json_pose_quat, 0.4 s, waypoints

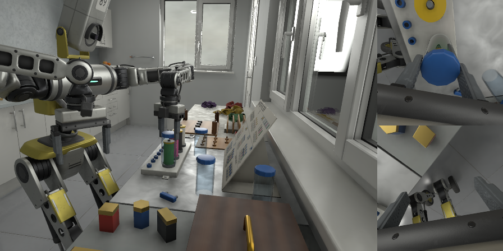R 361 -240 181, 0 0 -100, -30 -95 0, 110. L 380 130 147, 0 0 -100, 100 -4 0, 58. Base. Camera 895 -660 420, -47 85 -24, 87 49 3
{"right": {"position": [0.361, -0.240, 0.181], "rotation": [0.001, -0.989, 0.150, 0.001], "gripper": 0.110}, "left": {"position": [0.380, 0.130, 0.147], "rotation": [0.000, -0.723, -0.691, -0.003], "gripper": 0.058}, "base": [0.000, 0.000, 0.000]}

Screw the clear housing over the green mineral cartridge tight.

{"left": {"position": [0.381, 0.130, 0.147], "rotation": [-0.001, -0.933, -0.361, -0.003], "gripper": 0.048}}
